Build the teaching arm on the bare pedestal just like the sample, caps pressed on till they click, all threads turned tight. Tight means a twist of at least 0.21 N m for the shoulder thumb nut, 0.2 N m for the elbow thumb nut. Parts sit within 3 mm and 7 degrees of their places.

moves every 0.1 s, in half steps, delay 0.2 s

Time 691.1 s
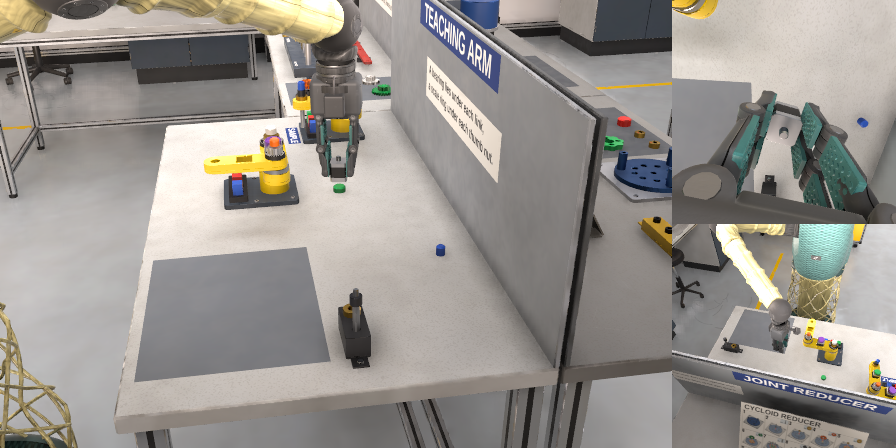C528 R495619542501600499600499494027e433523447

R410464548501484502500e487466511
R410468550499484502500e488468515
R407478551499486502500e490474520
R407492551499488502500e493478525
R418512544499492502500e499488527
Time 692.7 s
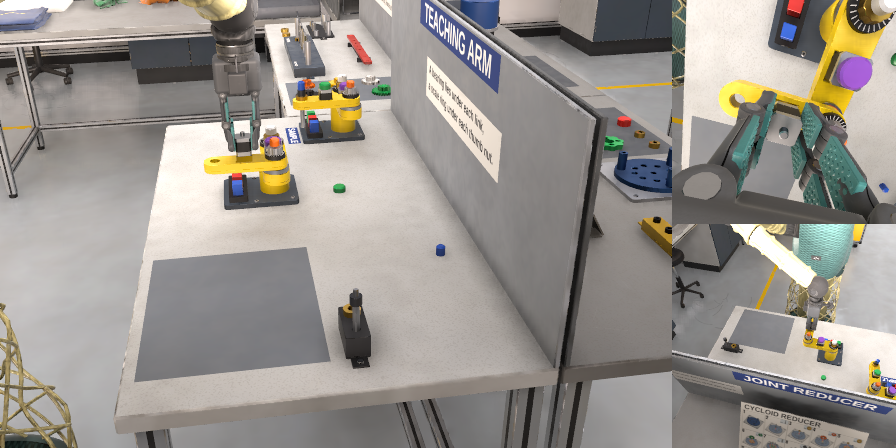C528 R454617565500600500599500514027e430512457

R501510498
R500510500
R500510500
R500510500
R500510500
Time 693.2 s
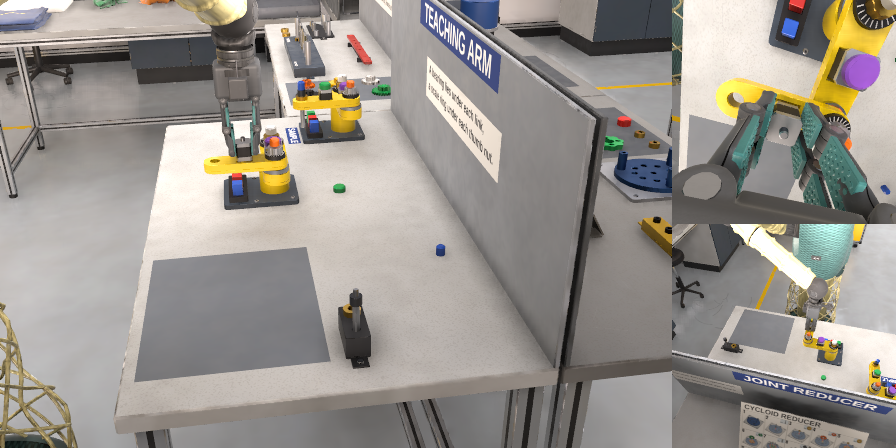C528 R454620564500600499599500515027e431513457

R500510500
R500510500
hold
hold
R500500500500500500510
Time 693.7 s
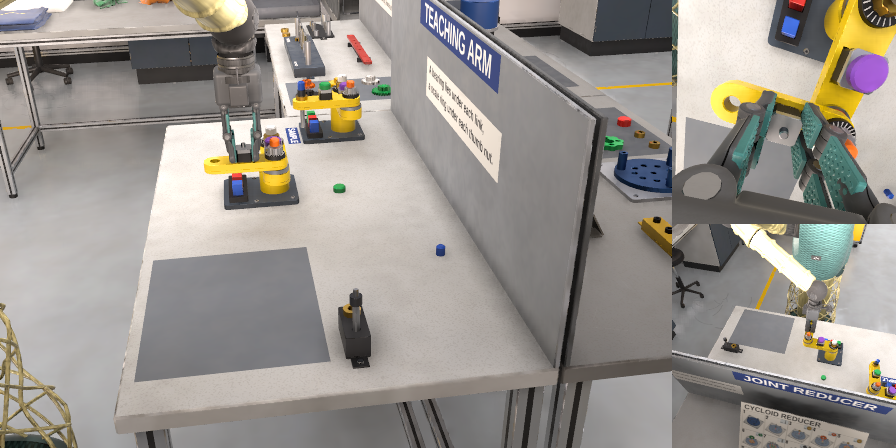C528 R454623564500600499599500515027e431513458

R500500500500500500508
hold
hold
hold
hold
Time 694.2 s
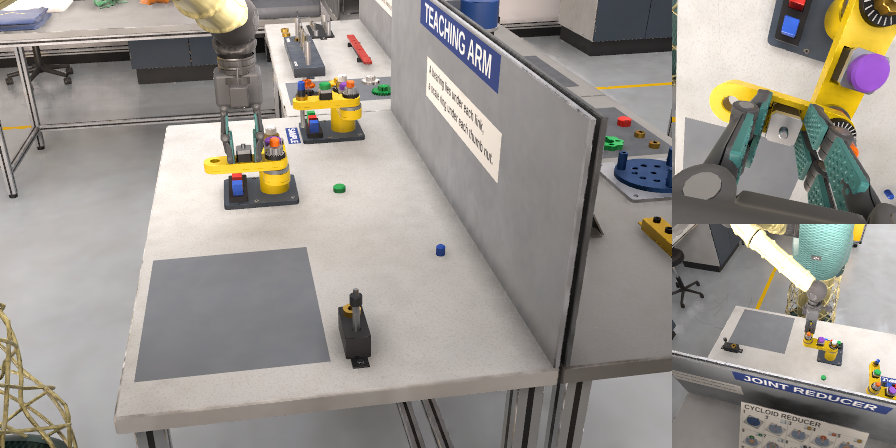C528 R454623564500600499599500515036e431514458

R500488500e500502494
R500472500
R501452502
R508440508
R529450524e498492514
R549472542e511512536
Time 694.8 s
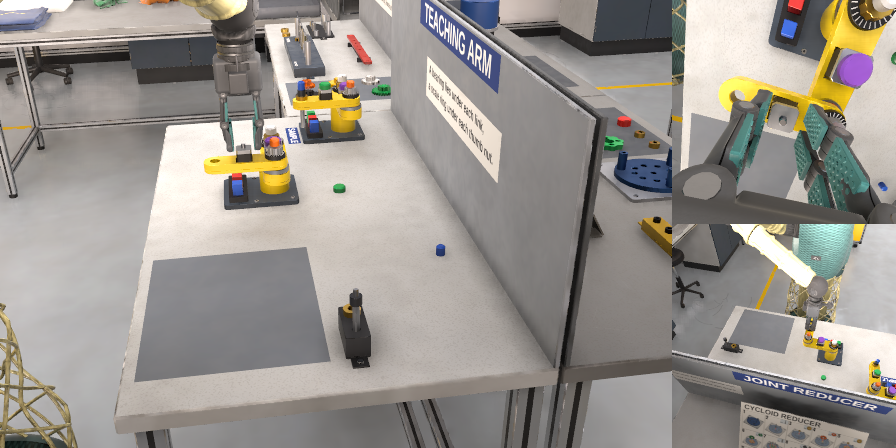C528 R455613565500600499599500515036e429510457

R574500562e522530564
R588522574500500500503e527544582
R590542574e530556589
R588554572501498498504e528564588
R583568568e524572587
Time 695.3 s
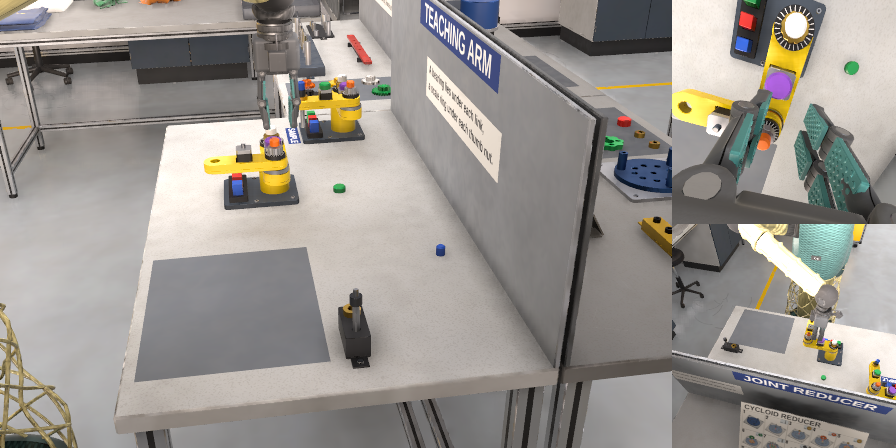C528 R472613579499600499599501515038e433516469

R576578562e521578584
R566592553e516582577
R552600543e513584566
R532594527e509570544
R517578513e506552524
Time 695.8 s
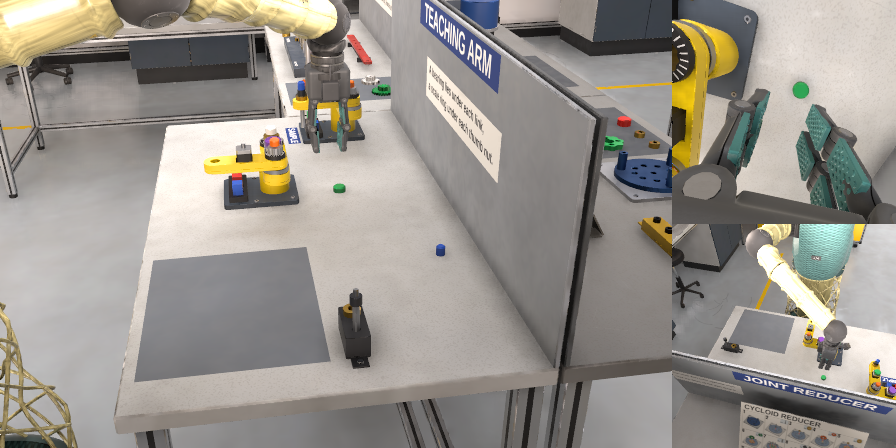C528 R493634596499600499599502516040e439537493

R507550504
R500526500
hold
hold
R500500500
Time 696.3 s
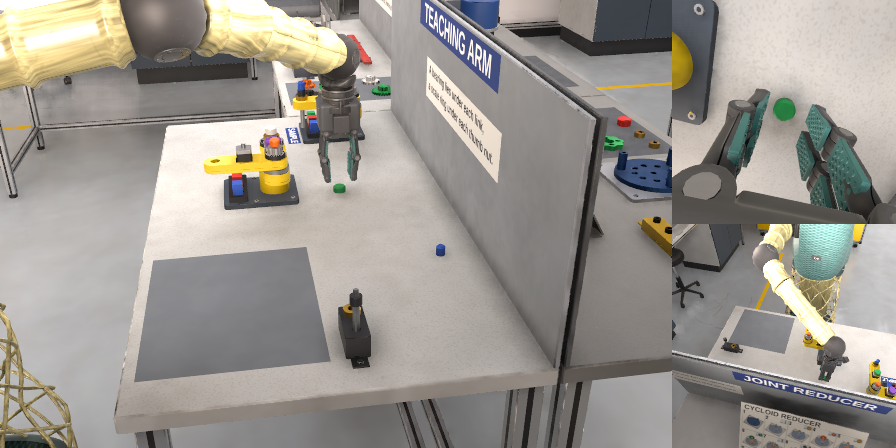C528 R496649599500600499599500516040e441549500

hold
R500504500
R498516501
R498530501
R499534502
R499528502
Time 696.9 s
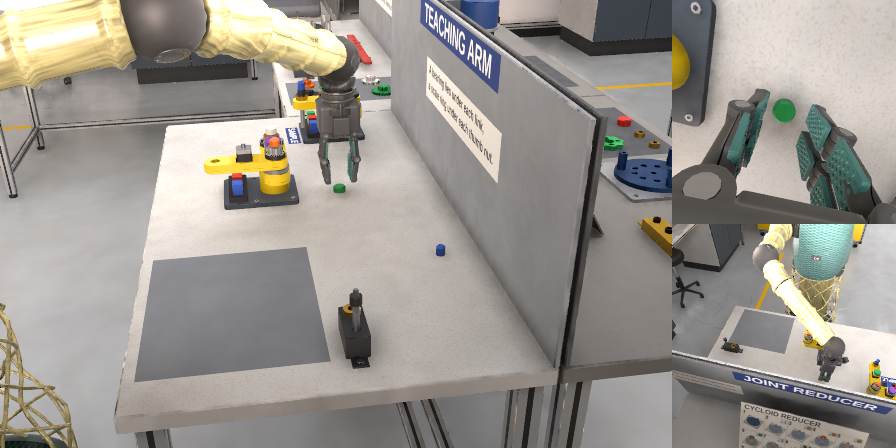C528 R496651599500600499599500516040e441551501

R500516500
hold
hold
hold
R500498500500500500476
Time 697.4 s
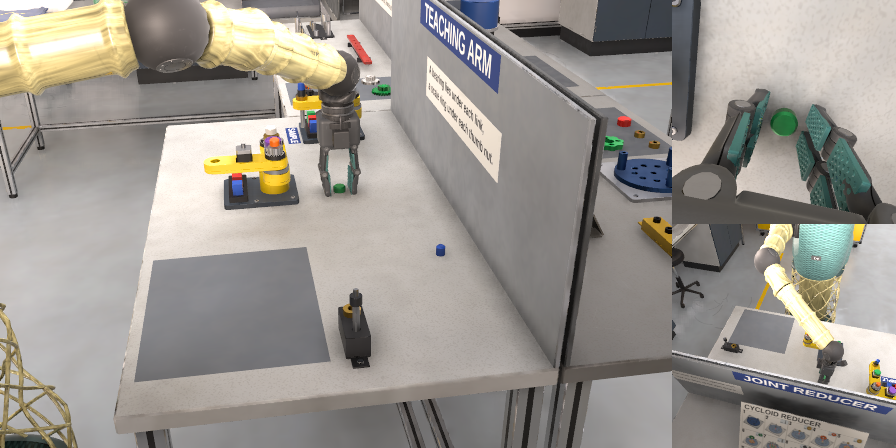C528 R496656599500600499599500516040e441553502

hold
hold
hold
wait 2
R498496501500500500492
R498486501
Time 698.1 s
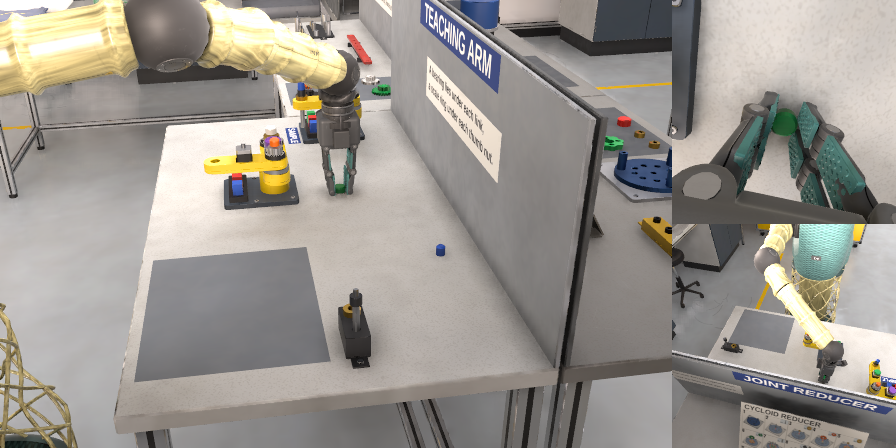C528 R496656599500600499599500516023e441553502

R498462499e497478487
R495430495e498462479
R487412488e495444472
R478406482e492434467
R468408475e490432454
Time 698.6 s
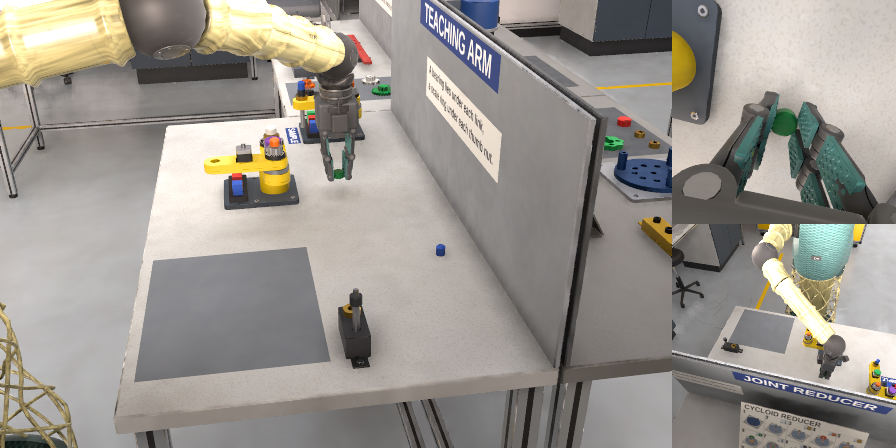C528 R495645598500600499599500516023e441548499

R456414465e489432443
R445424458e486432438
R438432452e485436434
R434442447e482440431
R430452444e478444428
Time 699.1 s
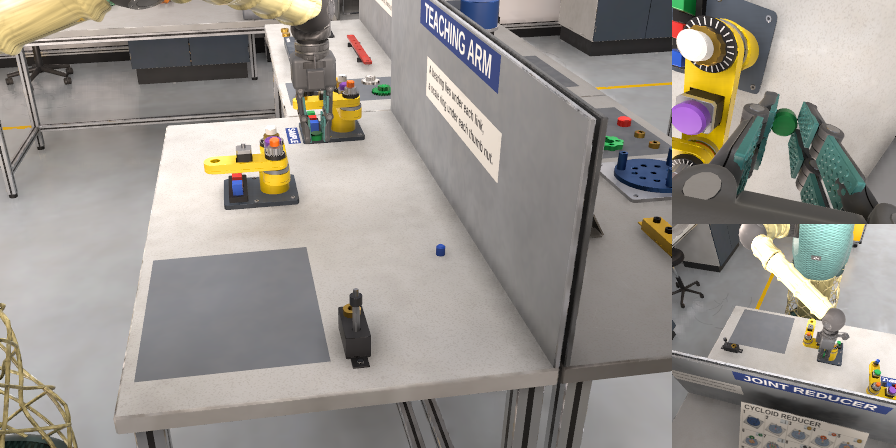C528 R484622589501600500599499516023e438529486

R427460441499498502500e478452428
R424468438e476456427
R424480438e477462432
R427494441e480472436
R442508453e486486453
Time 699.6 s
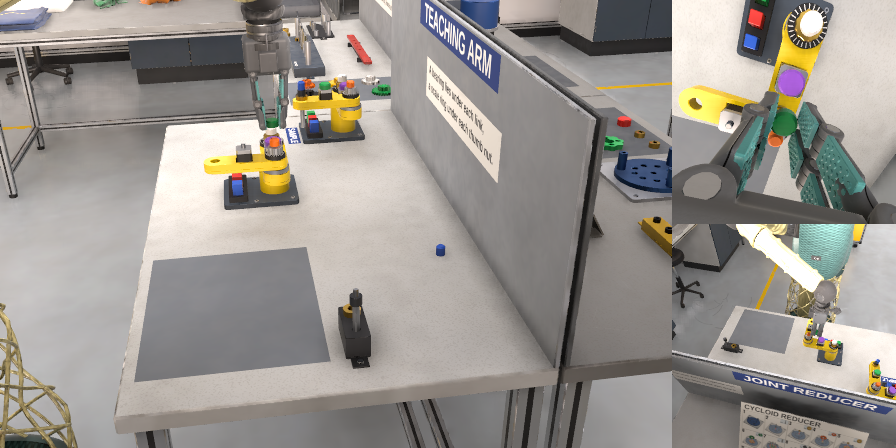C528 R464610573501600500599499517023e432514466

R466520474e496500476
R486520490
R494512498
R498504499
hold
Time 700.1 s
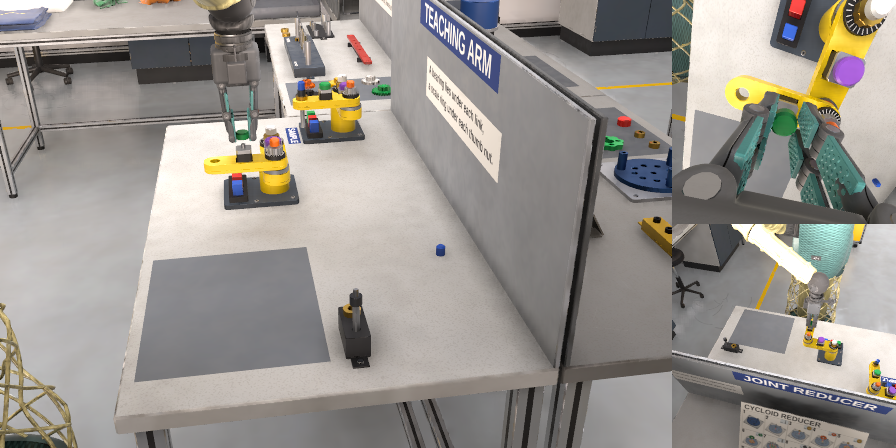C528 R454613564500600499599500517023e429510455

hold
hold
hold
R500504500
R501508498
